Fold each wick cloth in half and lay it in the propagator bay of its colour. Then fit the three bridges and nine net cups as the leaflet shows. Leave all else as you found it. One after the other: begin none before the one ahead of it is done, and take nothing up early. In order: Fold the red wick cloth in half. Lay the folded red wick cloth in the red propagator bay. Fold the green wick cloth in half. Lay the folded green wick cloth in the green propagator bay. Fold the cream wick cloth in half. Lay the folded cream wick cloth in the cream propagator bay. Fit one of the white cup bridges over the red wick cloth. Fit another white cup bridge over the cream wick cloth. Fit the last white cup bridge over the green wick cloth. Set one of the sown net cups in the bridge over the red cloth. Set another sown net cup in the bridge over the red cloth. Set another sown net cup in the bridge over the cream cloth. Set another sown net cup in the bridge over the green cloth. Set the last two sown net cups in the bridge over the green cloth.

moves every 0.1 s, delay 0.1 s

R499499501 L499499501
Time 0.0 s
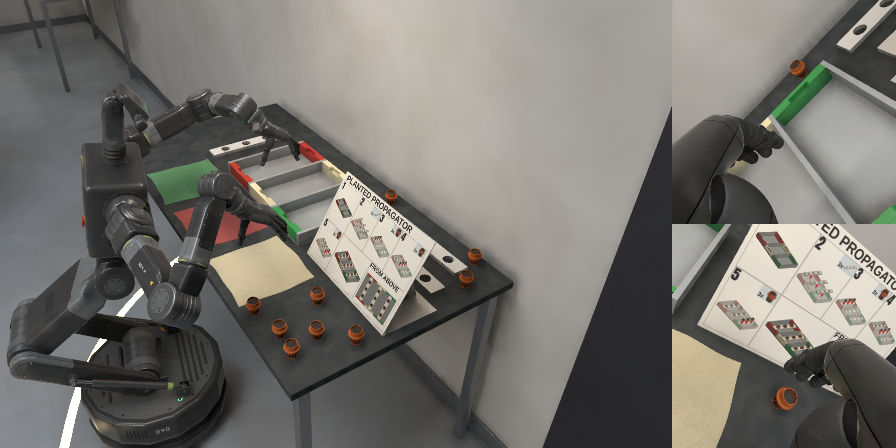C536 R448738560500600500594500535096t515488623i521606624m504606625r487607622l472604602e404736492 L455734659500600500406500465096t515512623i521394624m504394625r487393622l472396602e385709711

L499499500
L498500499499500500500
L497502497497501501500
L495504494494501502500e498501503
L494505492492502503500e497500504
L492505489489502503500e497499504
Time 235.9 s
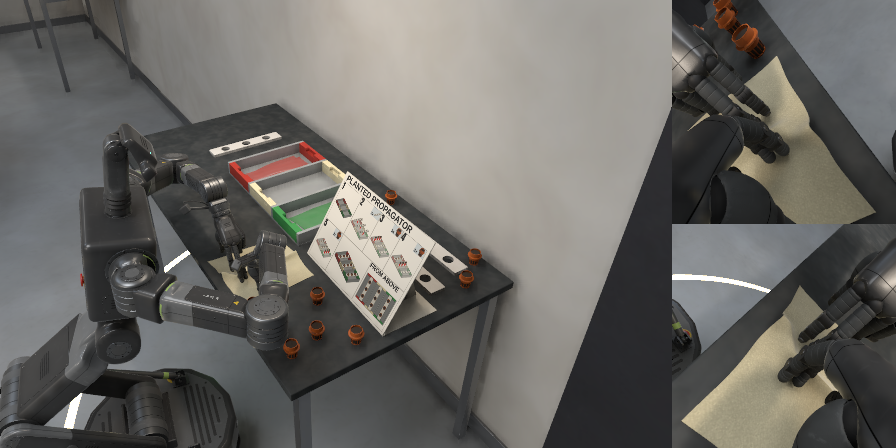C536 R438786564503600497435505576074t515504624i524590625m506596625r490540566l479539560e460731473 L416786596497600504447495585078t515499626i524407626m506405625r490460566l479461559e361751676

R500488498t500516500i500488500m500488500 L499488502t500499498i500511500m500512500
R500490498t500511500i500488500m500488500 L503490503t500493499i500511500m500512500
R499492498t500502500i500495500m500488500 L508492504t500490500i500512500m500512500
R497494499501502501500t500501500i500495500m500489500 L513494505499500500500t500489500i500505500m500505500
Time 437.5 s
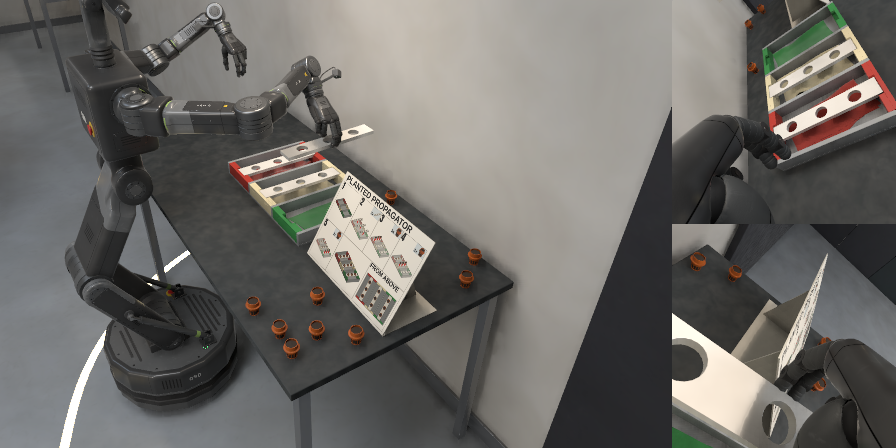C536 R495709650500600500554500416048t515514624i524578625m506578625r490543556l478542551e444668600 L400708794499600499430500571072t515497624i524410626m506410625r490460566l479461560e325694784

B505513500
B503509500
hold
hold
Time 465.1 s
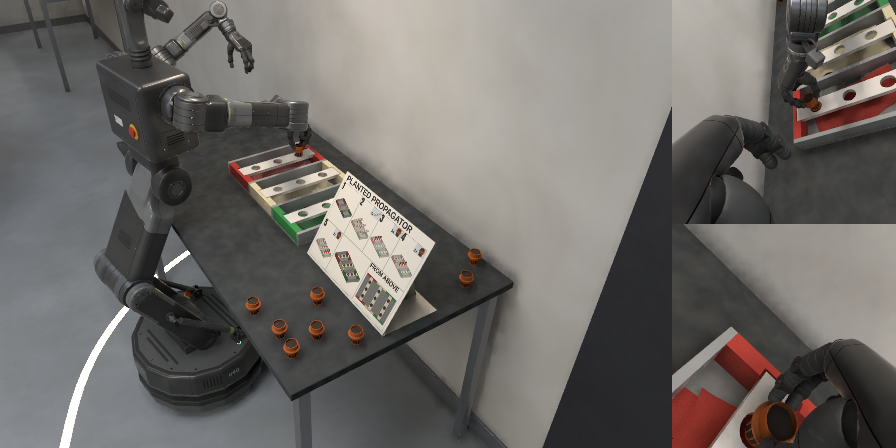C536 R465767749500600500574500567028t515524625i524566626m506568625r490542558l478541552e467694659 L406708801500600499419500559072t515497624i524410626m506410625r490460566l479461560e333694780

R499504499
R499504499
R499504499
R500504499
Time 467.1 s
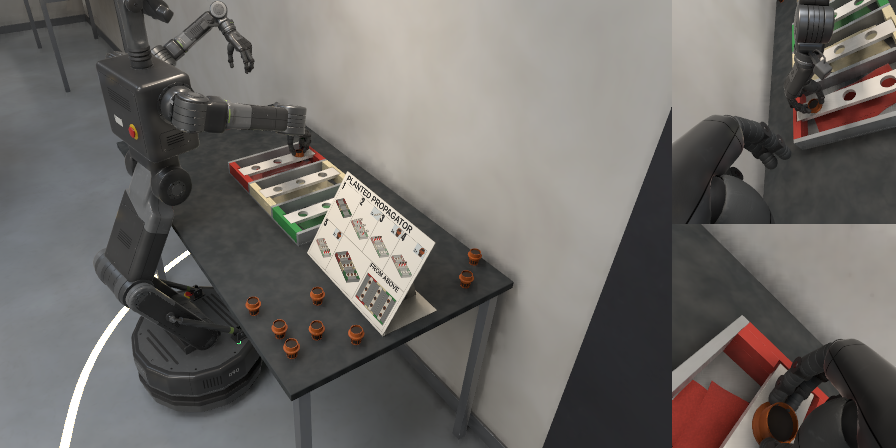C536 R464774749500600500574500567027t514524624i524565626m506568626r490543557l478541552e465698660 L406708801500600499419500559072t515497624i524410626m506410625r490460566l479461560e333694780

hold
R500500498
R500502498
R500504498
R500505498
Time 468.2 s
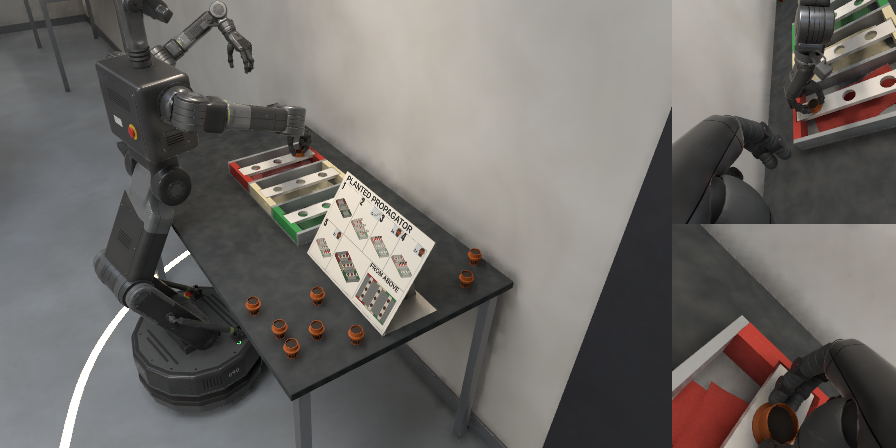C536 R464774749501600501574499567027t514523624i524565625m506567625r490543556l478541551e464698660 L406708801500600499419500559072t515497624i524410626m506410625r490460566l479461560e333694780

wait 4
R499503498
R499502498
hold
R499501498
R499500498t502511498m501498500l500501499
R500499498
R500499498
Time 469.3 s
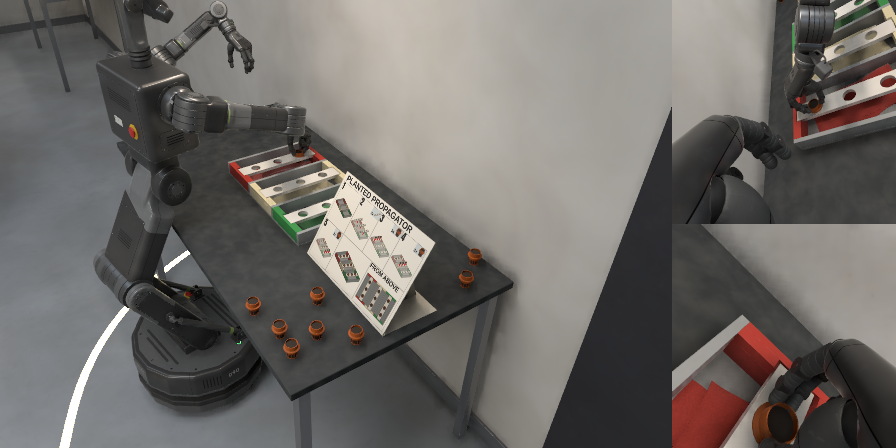C536 R464774749501600500574499567027t514524624i524565626m506568625r490543556l478542551e465698660 L406708801500600499419500559072t515497624i524410626m506410625r490460566l479461560e333694780

R500498498
R499497498
hold
R500497499
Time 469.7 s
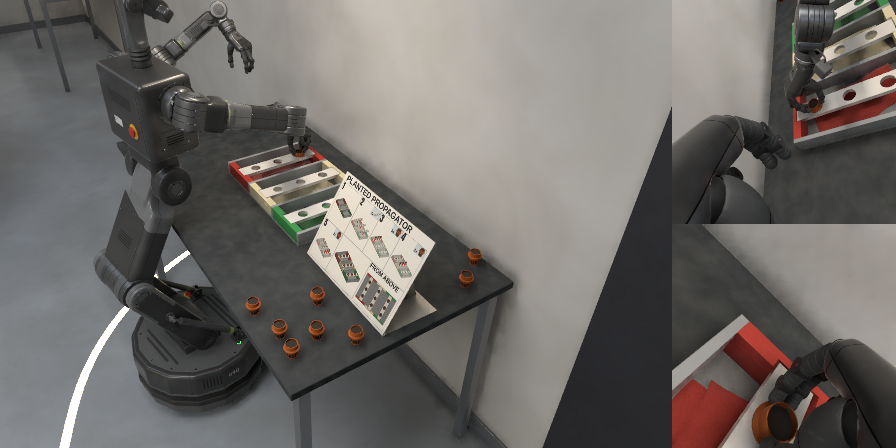C536 R464774749500600500574500567027t515524624i524565626m507568626r490543556l478542550e465698659 L406708801500600499419500559072t515497624i524410626m506410625r490460566l479461560e333694780

R500496499
hold
hold
hold
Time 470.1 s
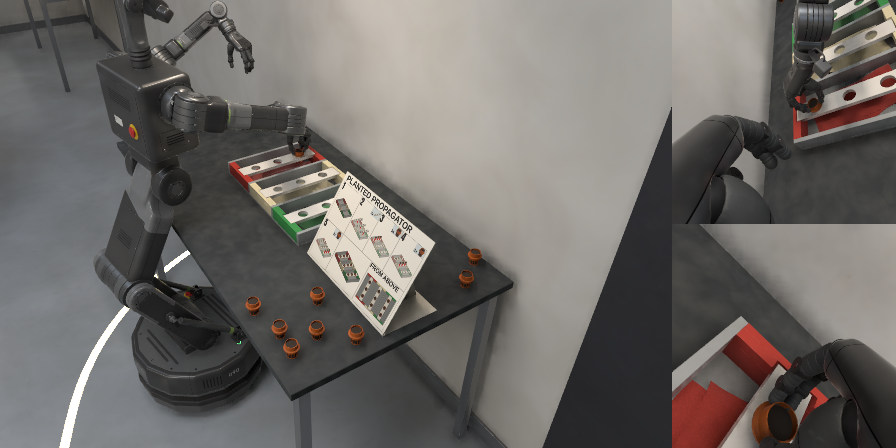C536 R464773749500600500574500567027t515524624i524565626m507568626r490543556l478542550e465698659 L406708801500600499419500559072t515497624i524410626m506410625r490460566l479461560e333694780

R500499499
R500500499
R500501499
R500502498
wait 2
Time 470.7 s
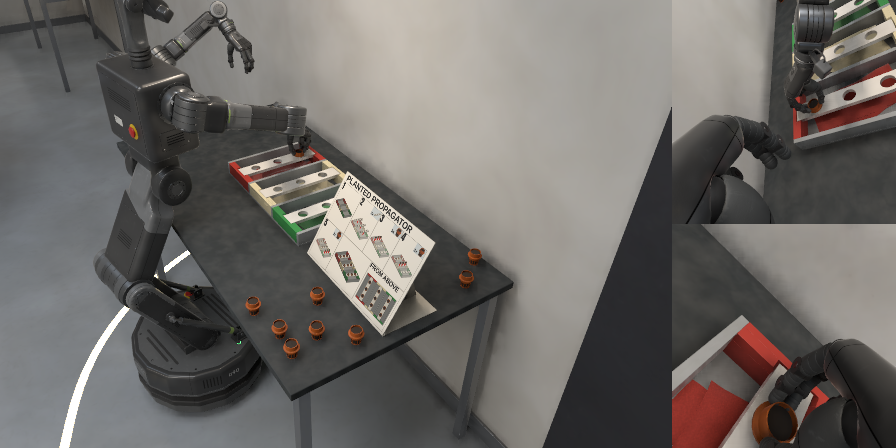C536 R464774749500600500574500567027t515524624i524565626m507568626r490543556l478542550e465698659 L406708801500600499419500559072t515497624i524410626m506410625r490460566l479461560e333694780

R500500499
hold
hold
Rt502509498i499495498
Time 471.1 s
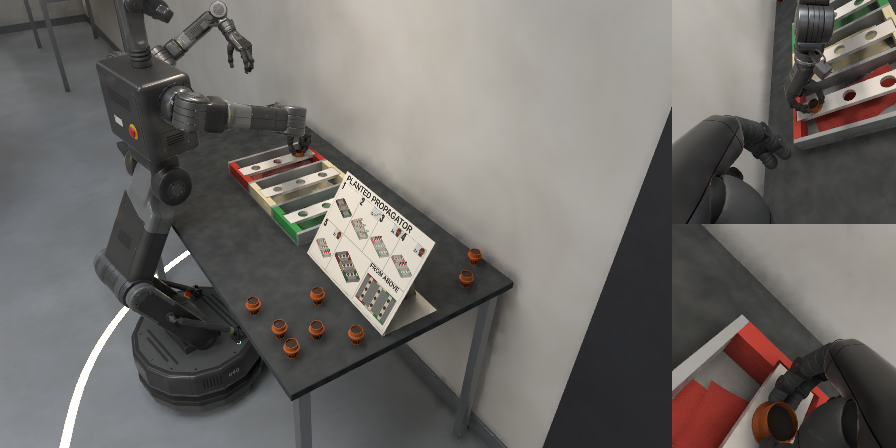C536 R464774749500600500574500567027t515524624i524565626m507568625r490543556l478542550e465698660 L406708801500600499419500559072t515497624i524410626m506410625r490460566l479461560e333694780

Rt501504499i500498499m500499500
Rt500499500i500501500m500501500
hold
Rt500498500i500502500m500502500
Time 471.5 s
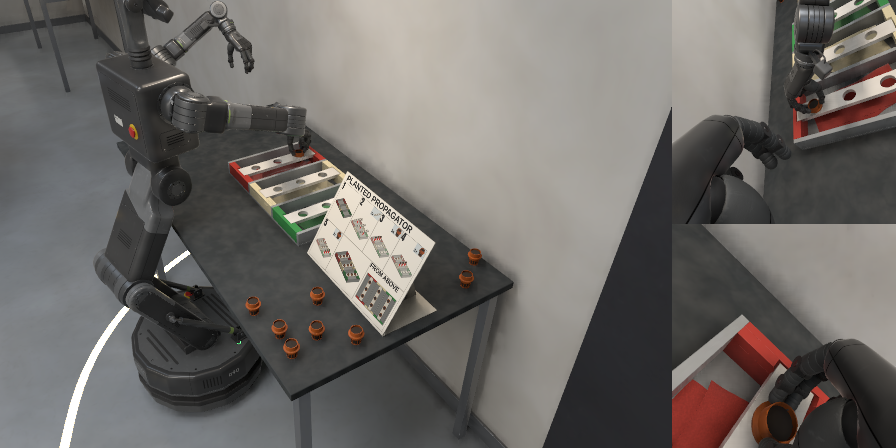C536 R464774749500600500574500567029t515523624i524566626m507569625r490543556l478542550e465698660 L406708801500600499419500559072t515497624i524410626m506410625r490460566l479461560e333694780

Rt500498500i500502500m500503500
Rt500496500i500504500m500505500
Rt500492500i500512500m500512500r500498504l501498503
Rt500492500i500512500m500513500l500499503
Rm500507500r500498507l500499505
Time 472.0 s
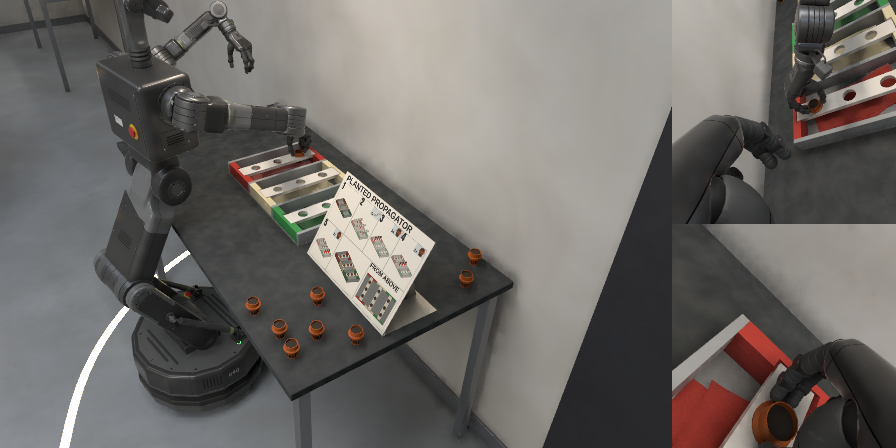C536 R464774749500600500574500567039t515519624i524571626m507574625r490543556l478542551e465698660 L406708801500600499419500559072t515497624i524410626m506410625r490460566l479461560e333694780

Rm500501500r500500504l500499503
Rr500500504l501498504
Rl501498503
Rr500500502l501499503
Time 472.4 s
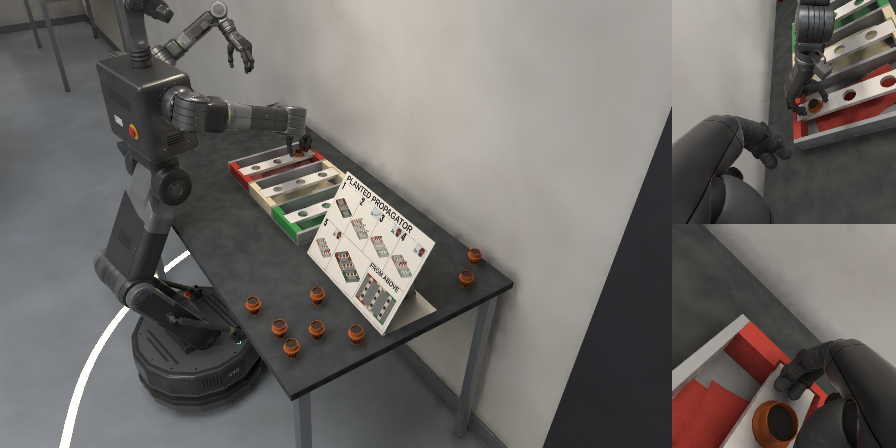C536 R464774749500600500574500567052t515513624i524580626m507581625r490541563l478539557e465698660 L406708801500600499419500559072t515497624i524410626m506410625r490460566l479461560e333694780

Rr500500502
hold
Rr500499501l500500501
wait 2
R500495498
R500490498
R500484499
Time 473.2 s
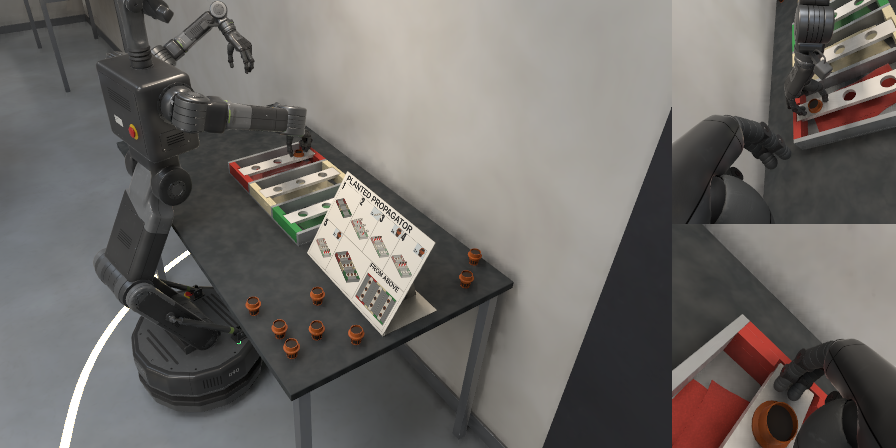C536 R464774749500600500574500567052t515513624i524580626m507581625r490540566l479539559e465698659 L406708801500600499419500559072t515497624i524410626m506410625r490460566l479461560e333694780

R499481499
R500478499
R499477498e505485499
R500477498
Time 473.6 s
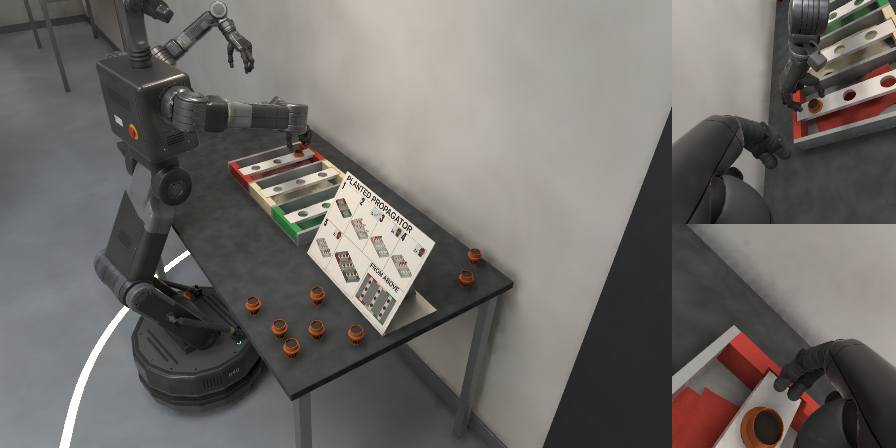C536 R464767749500600500574500567052t515513624i524580626m507580625r490540566l479539559e466695659 L406708801500600499419500559072t515497624i524410626m506410625r490460566l479461560e333694780

R500478499
R500483499
R500487499
R500492498
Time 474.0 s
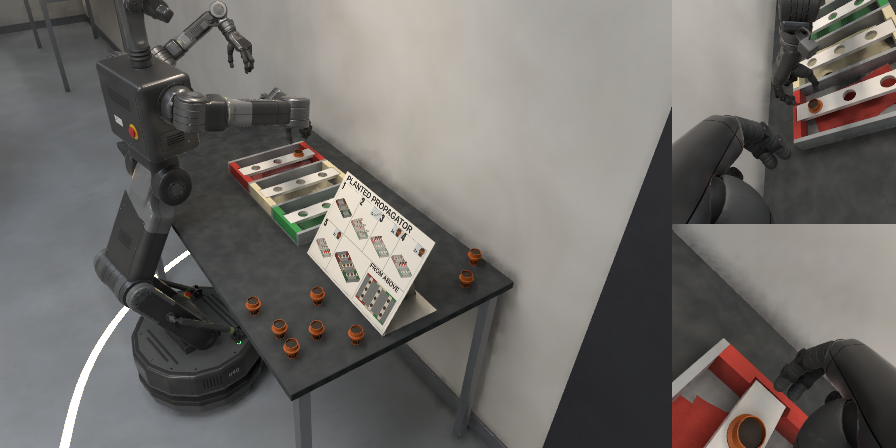C536 R464759749500600500574500567052t515513624i524580626m507580625r490540566l479539559e468690658 L406708801500600499419500559072t515497624i524410626m506410625r490460566l479461560e333694780

hold
hold
hold
B496499499
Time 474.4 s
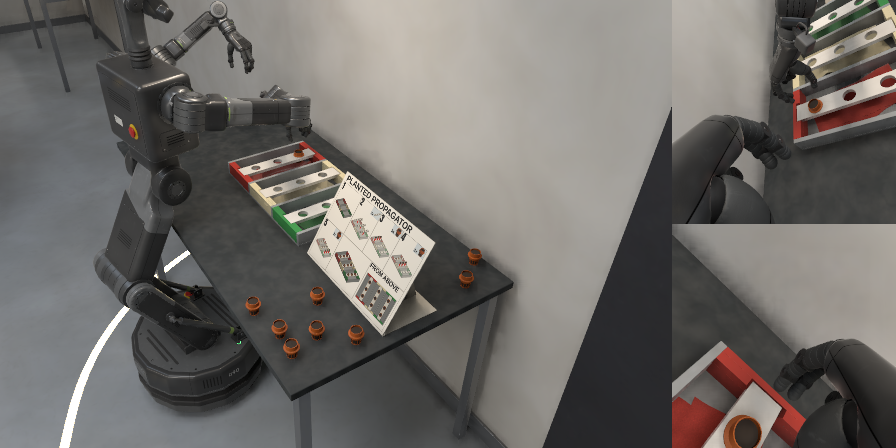C536 R464758749500600500574500567052t515513624i524580626m507580625r490540566l479539559e468689658 L406708801500600499419500559072t515497624i524410626m506410625r490460566l479461560e333694780

B484495496
B469491492
R497496494 B458488489
B457488488
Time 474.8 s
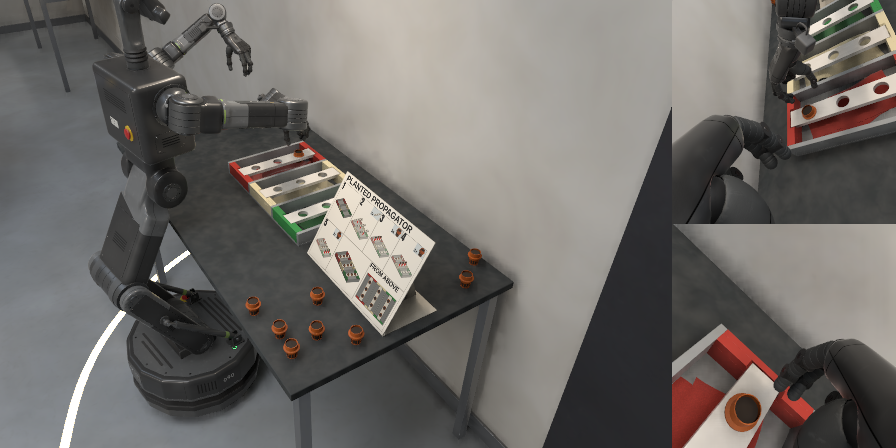C536 R461758740500600500575500566052t515513624i524580626m507580625r490540566l479539559e465689650 L404709794499600499420500560072t515497624i524410626m506410625r490460566l479461560e330695774

B464490490
B479494495
hold
hold
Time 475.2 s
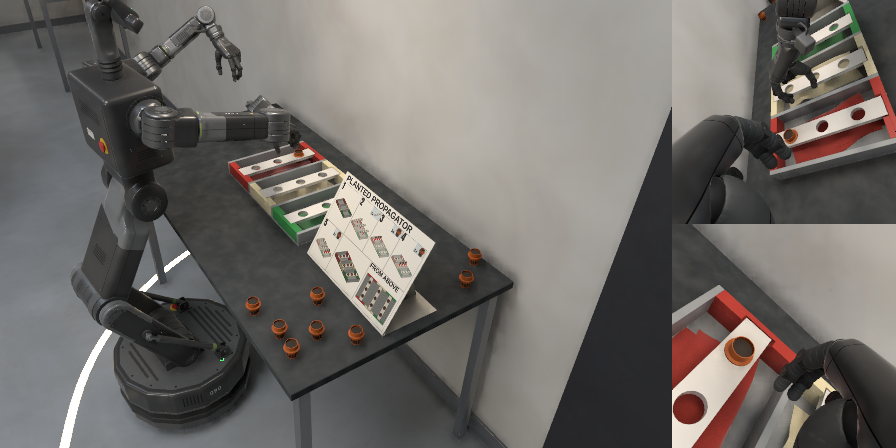C536 R454757723501600501577499564052t515513624i524580626m507580625r490540566l479539559e456690635 L398706777500600500422500562072t515497624i524410626m506410625r490460566l479461560e326694761

hold
hold
hold
hold
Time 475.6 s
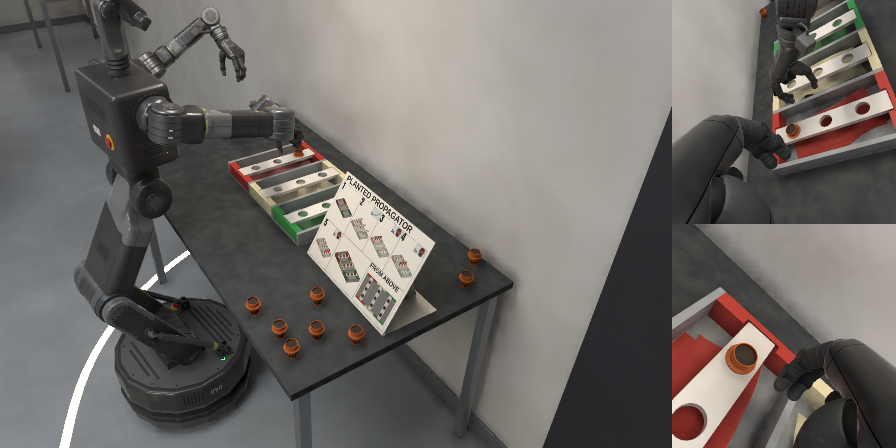C536 R456758727500600500577500564052t515513624i524580626m507580625r490540566l479539559e456689635 L400708781499600499422500562072t515497624i524410626m506410625r490460566l479461560e326694762

hold
hold
hold
hold
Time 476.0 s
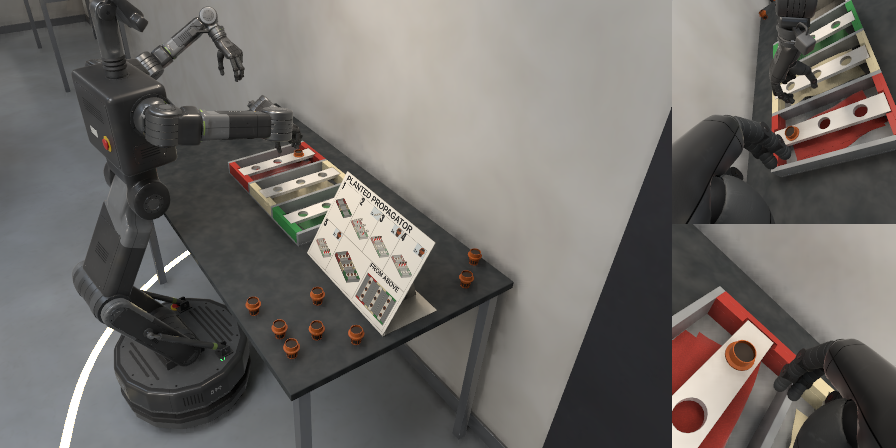C536 R456758726500600500577500564052t515513624i524580626m507580625r490540566l479539559e456689635 L399708780500600499422500562072t515497624i524410626m506410625r490460566l479461560e326694762

hold
R499498489500502500500
R499498479500505500500
R499499467500508500500
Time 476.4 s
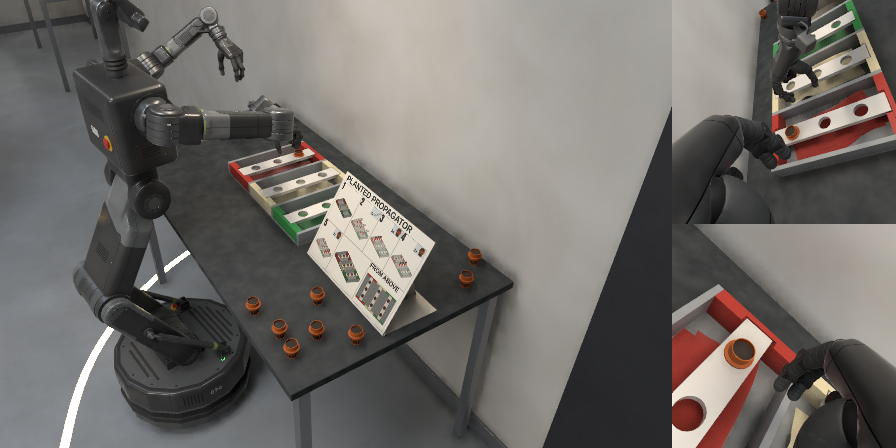C536 R455758724500600500578500563052t515513624i524580626m507580625r490540566l479539559e457689634 L399708780500600499422500562072t515497624i524410626m506410625r490460566l479461560e326694762

R500500460500510500500
R500500453500512500500
R499499450500513500500e510500470
R498499448500513500500e509499469
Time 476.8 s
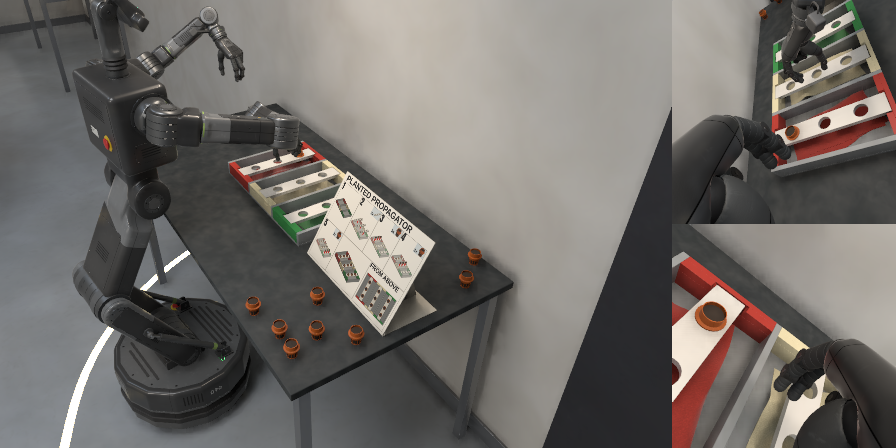C536 R455758708501600501586499551052t515513624i524580626m507580625r490540566l479539559e461690624 L399708780500600499422500562072t515497624i524410626m506410625r490460566l479461560e326694762

R498499447500513500500e508498468
R498500447499513501500
R499500447499514501500
R499500448499514501500
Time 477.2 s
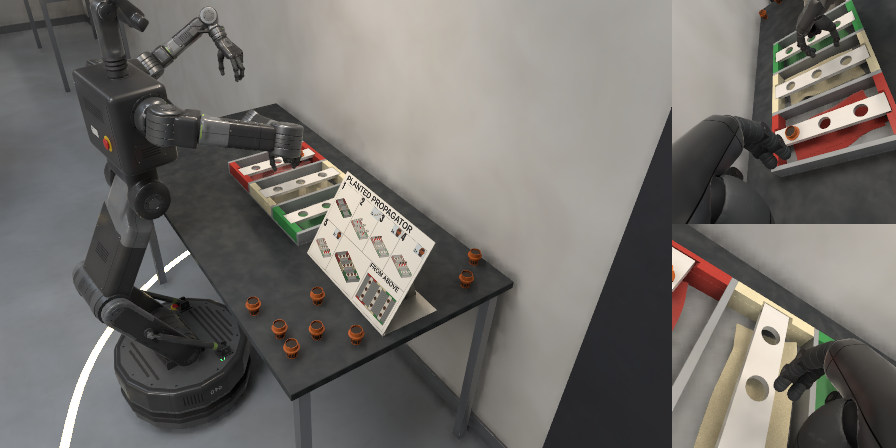C536 R455758688500600501594499535052t515513624i524580626m507580625r490540566l479539559e464690611 L399708780500600499422500562072t515497624i524410626m506410625r490460566l479461560e326694762

R499500448500513500500
R498500448499513500500e501499465
R499500448499513500500e500497465
R499500449499513500500e499496464
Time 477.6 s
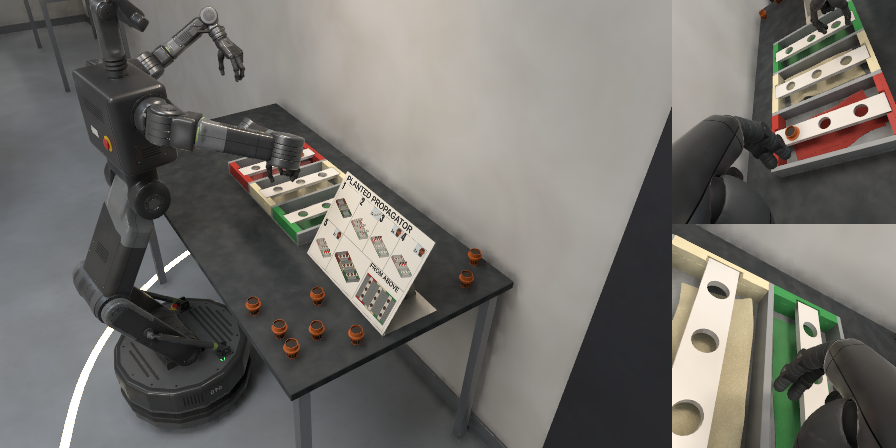C536 R454758668500600501599500517052t515513624i524580626m507580625r490540566l479539559e465691596 L399708780500600499422500562072t515497624i524410626m506410625r490460566l479461560e326694762

R500500448500513500500
R501500448500513500500
R502500448500513501500
R504500448499512501500
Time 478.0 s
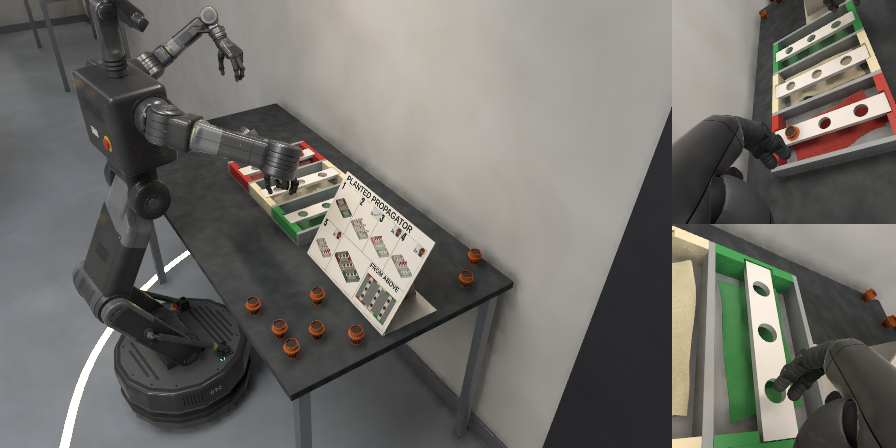C536 R455758648501600501600499499052t515513624i524580626m507580625r490540566l479539559e463690581 L399708780500600499422500562072t515497624i524410626m506410625r490460566l479461560e326694762

R505500449499511500500
R506500450499511500500
R507500449500511500500
R508500450500510500500
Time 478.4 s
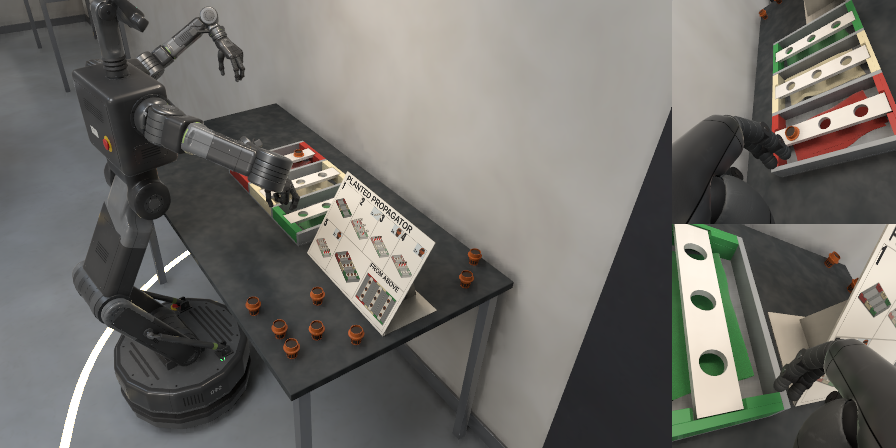C536 R457758628500600500599500484052t515513624i524580626m507580625r490540566l479539559e457687563 L400708780500600499422500562072t515497624i524410626m506410625r490460566l479461560e326694762

R508501450500510500500
R508501450500510500500
R508500449500511500500
R509500450500510500500
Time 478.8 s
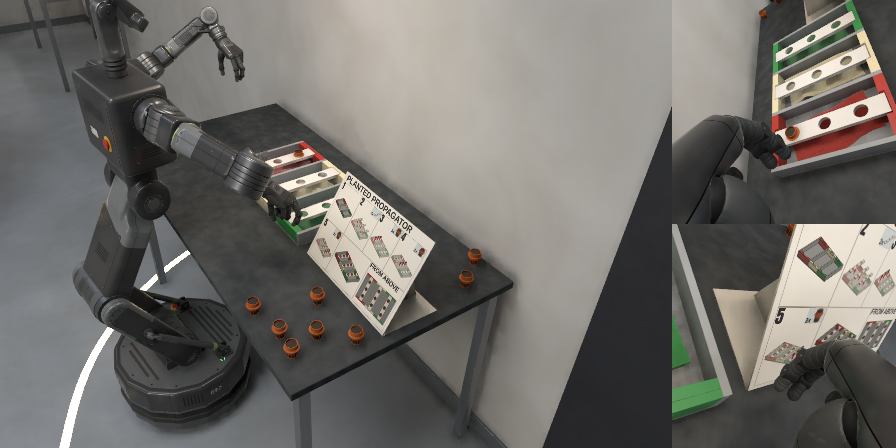C536 R461759608500600501595500470052t515513624i524580626m507580625r490540566l479539559e447680545 L400708780499600499422500562072t515497624i524410626m506410625r490460566l479461560e326694762

R511501451499510500500
R514502452499510500500
R516502453500509500500e469486477
R519503454500509500500
